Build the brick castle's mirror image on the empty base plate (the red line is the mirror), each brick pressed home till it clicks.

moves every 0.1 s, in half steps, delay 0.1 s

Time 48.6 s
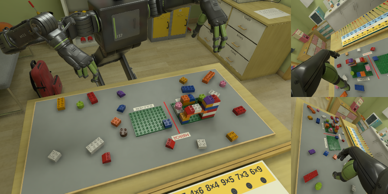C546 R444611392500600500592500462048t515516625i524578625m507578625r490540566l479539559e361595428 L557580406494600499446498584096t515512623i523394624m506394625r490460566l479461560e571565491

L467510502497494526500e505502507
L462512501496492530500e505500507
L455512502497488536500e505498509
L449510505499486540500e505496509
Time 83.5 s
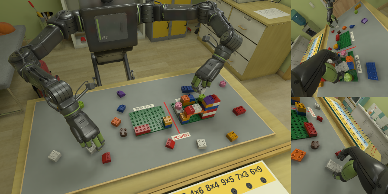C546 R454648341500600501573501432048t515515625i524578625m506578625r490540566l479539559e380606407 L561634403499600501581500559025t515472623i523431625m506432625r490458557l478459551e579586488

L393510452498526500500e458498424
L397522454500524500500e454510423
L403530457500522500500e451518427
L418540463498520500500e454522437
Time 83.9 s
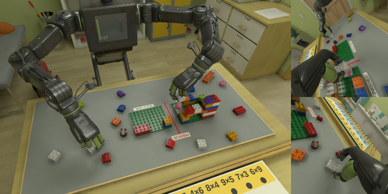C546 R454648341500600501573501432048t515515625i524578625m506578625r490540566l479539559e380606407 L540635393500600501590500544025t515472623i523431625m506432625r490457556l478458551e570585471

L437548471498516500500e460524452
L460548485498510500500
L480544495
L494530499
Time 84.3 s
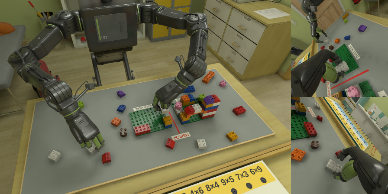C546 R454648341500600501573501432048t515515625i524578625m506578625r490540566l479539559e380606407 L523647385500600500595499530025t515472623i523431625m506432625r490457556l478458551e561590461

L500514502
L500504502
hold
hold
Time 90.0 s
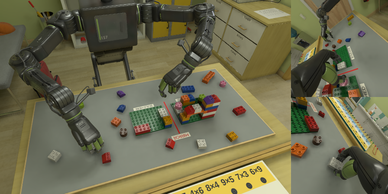C546 R453655342499600499574500433028t515526624i524568626m506568625r490540566l479540559e378609408 L532633400499600501587501550049t514485624i523421625m506422625r490459561l479461556e575583480

Rt505536484r500500497l501500498 L553442600500454500500r500500502
R500492502t505537483i497478493m499479492r500500497l501501498 L553446600502454498500r500500502l501500502
R502486502r500500497l501501498 L553450600502454498500r500500502
R513474506500504500500r500500497l500500498 L554454598502456498500
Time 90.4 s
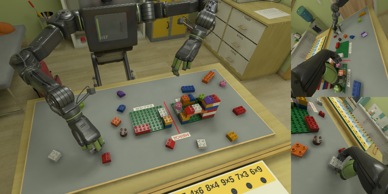C546 R453655342499600499574500433025t515529624i524569625m505569625r490540562l479540556e379609408 L542623420499600500567501574048t514485625i523421625m506421626r490459563l478461558e583581509

R530462514500510500500r500500497l500500498 L550460593502460500500r500501501
R555456524500520500500 L542466578502466500500r500501501
R579456531500528500500r500501498l500501498 L534474561502472498500
R598466537500534500500 L521484537502482498500
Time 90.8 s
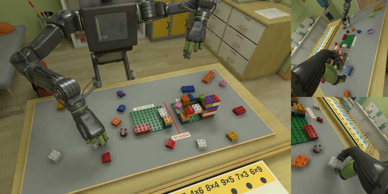C546 R458649344499600499570500429025t515528624i523569625m506568625r491540559l479540553e382606406 L553614440499600500540500591048t514485625i523421625m506421626r490460565l479461559e584590530

R607478543500536500500e591474486 L510490519502492498500
R607490543500536500500t504538482r499501499l500501499
R599498541500536498500 L497496504500500500500
R584506535500530498500
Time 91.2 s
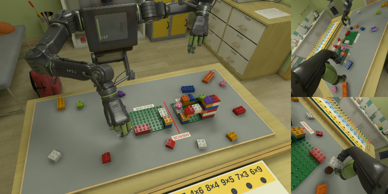C546 R483643353499600500547501412025t515528624i523569625m506568625r490541557l479541552e401601403 L557611447500600501530499596048t514485625i523421625m506421626r490460566l479461559e583593534

R563512527500522500500r500502499
R538514517500514500500
R519510511
R505504505498502500500
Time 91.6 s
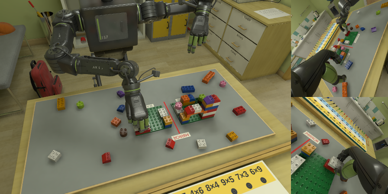C546 R499646359499600501530501405025t515528624i523569625m506568625r490543556l478542551e418602405 L557611448500600501530499596048t514485625i523421625m506421626r490460566l479461559e583593534

hold
R498496502500500498500
hold
R498498502
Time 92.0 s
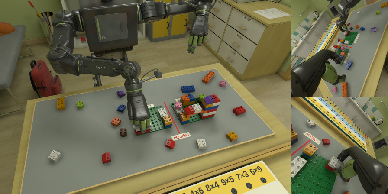C546 R500646360500600500529500404025t515528624i523569625m506568625r490543556l478542551e419602405 L557611447500600501530499595048t514485625i523421625m506421626r490460566l479461559e583593534

hold
R496498501 L498498500
L496498499
hold
L496498501
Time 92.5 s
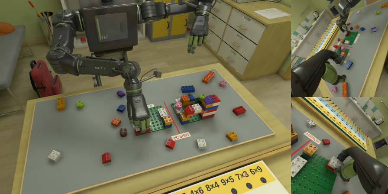C546 R499646360500600500529500404025t515528624i523569625m506568625r490543556l478542551e418602405 L557611447500600501530499595048t514485625i523421625m506421626r490460566l479461559e583593534

hold
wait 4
R496500501
R496502503498500502500
R495504505
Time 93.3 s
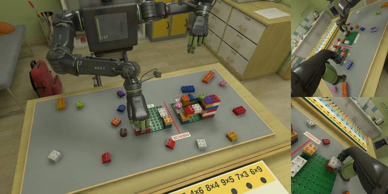C546 R499647360500600500529500404025t515528624i523569625m506568625r490543556l478542551e418602405 L557611447500600501530499595048t514485625i523421625m506421626r490460566l479461559e583593534

R497504504t503538482
R496504501
R498504502
R498502500
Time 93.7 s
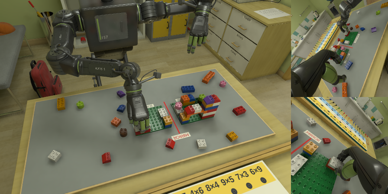C546 R499648360499600499529500404025t514528624i523568625m506569625r490543556l478542551e418603405 L557611447500600501530499595048t514485625i523421625m506421626r490460566l479461559e583593534

R499502496
R500502498
R502500502
R501500506
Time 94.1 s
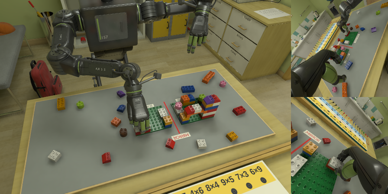C546 R499648360499600499529500404025t514528624i523568625m506568625r490543556l478542551e418603405 L557611447500600501530499595048t514485625i523421625m506421626r490460566l479461559e583593534

R497500510
R493502507
R490502499
R492504497
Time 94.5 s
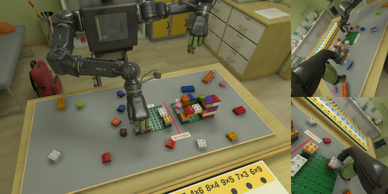C546 R499648361499600499529499404025t514528624i523569625m506569625r490543556l478542551e418603405 L557611447500600501530499595048t514485625i523421625m506421626r490460566l479461559e583593534

R494508499
R498512502e504498501
R498516502
R496520501
